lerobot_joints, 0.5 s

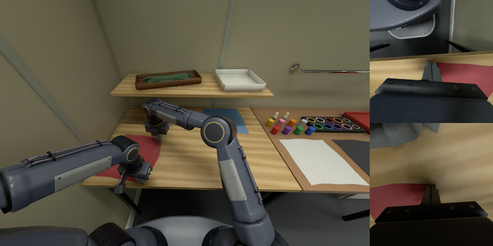R joints -31 64 22 52 -35 83 -116, 509 143 13, 0 0 -100, -20 -98 0, 2. L joints -25 -2 -7 131 -23 60 20, 282 186 14, 0 0 -100, 18 98 0, 2. Torso joints 309. Base. Head 0 42. Camera 56 1 549, 74 0 -67, 0 -100 0
{"right_j1.pos": -30.8, "right_j2.pos": 63.9, "right_j3.pos": 22.4, "right_j4.pos": 51.7, "right_j5.pos": -34.5, "right_j6.pos": 83.3, "right_j7.pos": -115.5, "right_grip.pos": 2, "left_j1.pos": -24.7, "left_j2.pos": -2.2, "left_j3.pos": -6.9, "left_j4.pos": 130.8, "left_j5.pos": -22.6, "left_j6.pos": 59.7, "left_j7.pos": 20.2, "left_grip.pos": 2, "t1.pos": 308.5, "forward.pos": 0.0, "left.pos": 0.0, "turn_left.pos": 0.0, "pan.pos": -0.1, "tilt.pos": 42.1}

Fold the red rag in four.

{"right_j1.pos": -27.3, "right_j2.pos": 53.1, "right_j3.pos": 21.2, "right_j4.pos": 62.6, "right_j5.pos": -31.7, "right_j6.pos": 82.4, "right_j7.pos": -105.4, "right_grip.pos": 4, "left_j1.pos": -27.4, "left_j2.pos": -4.7, "left_j3.pos": -4.5, "left_j4.pos": 125.3, "left_j5.pos": -20.2, "left_j6.pos": 68.7, "left_j7.pos": 7.3, "left_grip.pos": 4, "t1.pos": 308.6, "forward.pos": 0.0, "left.pos": -0.1, "turn_left.pos": 0.0, "pan.pos": -0.1, "tilt.pos": 42.2}
